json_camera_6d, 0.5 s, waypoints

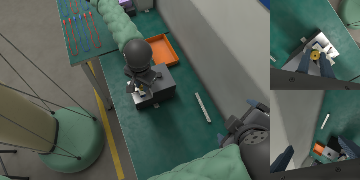R 270 82 502, 26 -14 96, -52 81 26, 110. L 28 -13 747, 9 46 88, -82 -46 33, 23. Base. Camera 836, -10 -46 -88
{"right": {"position": [0.270, 0.082, 0.502], "rotation": [0.812, 0.568, -0.137, -0.523, 0.811, 0.263], "gripper": 0.110}, "left": {"position": [0.028, -0.013, 0.747], "rotation": [-0.561, 0.757, -0.335, -0.822, -0.464, 0.329], "gripper": 0.023}, "base": [0.000, 0.000, 0.000]}

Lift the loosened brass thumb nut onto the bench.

{"right": {"position": [0.271, 0.083, 0.502], "rotation": [0.811, 0.568, -0.136, -0.524, 0.811, 0.263], "gripper": 0.110}, "left": {"position": [0.036, 0.002, 0.718], "rotation": [-0.989, -0.061, 0.134, 0.116, -0.885, 0.452], "gripper": 0.000}, "base": [0.000, 0.000, 0.000]}
